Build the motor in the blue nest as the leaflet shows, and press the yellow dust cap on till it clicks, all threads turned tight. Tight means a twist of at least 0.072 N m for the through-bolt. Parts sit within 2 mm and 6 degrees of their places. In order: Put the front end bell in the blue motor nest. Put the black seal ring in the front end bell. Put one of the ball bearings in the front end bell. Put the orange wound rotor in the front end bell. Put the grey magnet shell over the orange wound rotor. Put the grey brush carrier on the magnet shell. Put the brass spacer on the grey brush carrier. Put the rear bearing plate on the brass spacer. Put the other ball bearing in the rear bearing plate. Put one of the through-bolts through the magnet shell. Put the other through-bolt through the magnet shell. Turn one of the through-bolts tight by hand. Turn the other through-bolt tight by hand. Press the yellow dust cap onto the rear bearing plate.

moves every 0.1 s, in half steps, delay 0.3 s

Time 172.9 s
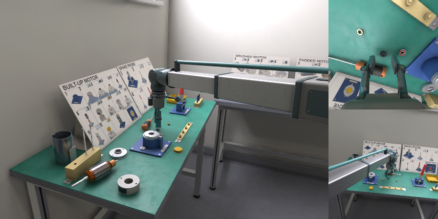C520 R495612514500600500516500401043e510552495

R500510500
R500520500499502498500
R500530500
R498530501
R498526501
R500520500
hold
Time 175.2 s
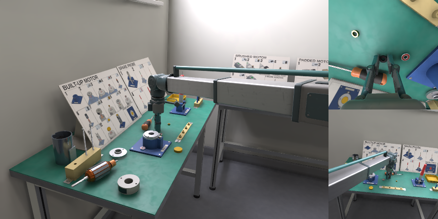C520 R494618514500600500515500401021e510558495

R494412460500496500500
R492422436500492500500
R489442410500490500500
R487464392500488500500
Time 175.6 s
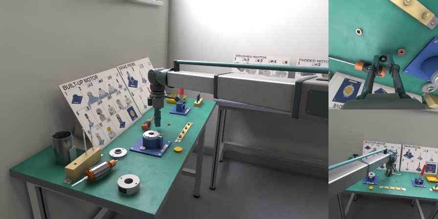C520 R494608513500600500515500401021e510547492

R483480378500488500500
R484490376500486500500
R485496378500486500500
R486502390500486500500
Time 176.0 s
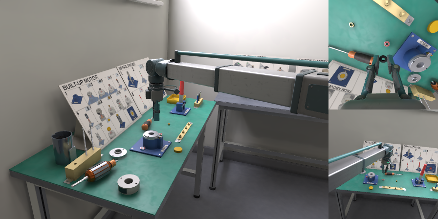C520 R493599500500600500520500402021e509541481

R488510412
R492516438
R495514464
hold
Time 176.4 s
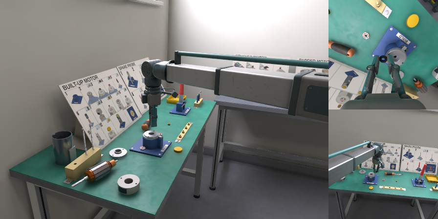C520 R490598480500600501528501404021e508540462

hold
hold
hold
hold
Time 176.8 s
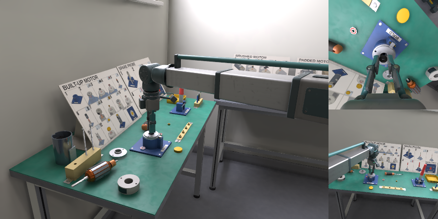C520 R489600472500600501530500404021e507541455

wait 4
R500504500503500495500
R499506498505500488500
R499510498508500482500
R498510499511500479500
R499510498510500481500
R499508498507500488500
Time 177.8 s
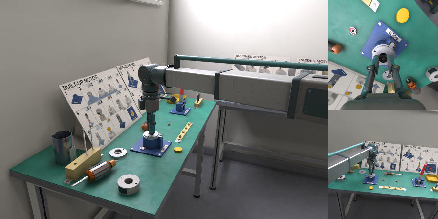C520 R489600472504600502530501404021e505542454

R499506498504500493500
R500504500501500498510
R500502500499500498509
R500502500500500500500
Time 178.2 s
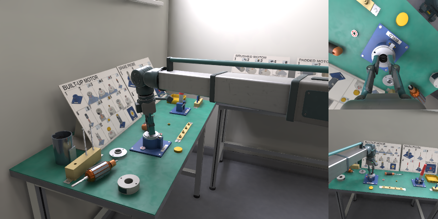C520 R489602472513599507530503405021e500544451

hold
hold
hold
hold
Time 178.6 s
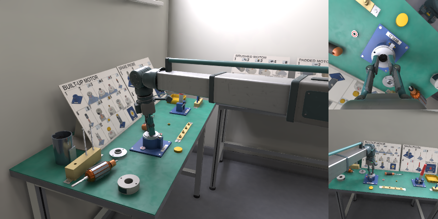C520 R489602472514599507530503405028e500544452

R500502500
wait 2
R497484497
R494470491500502500512
R492466492502514501500
R494476493503530503500
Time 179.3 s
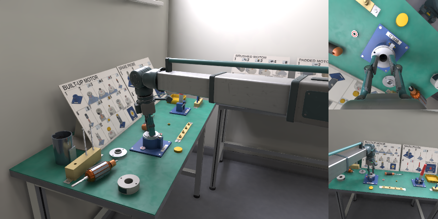C520 R489602472514599508530503405030e500544451

R495488495503542505500
R495494497503546505500
R497496497506548507500
R497496497506548507500
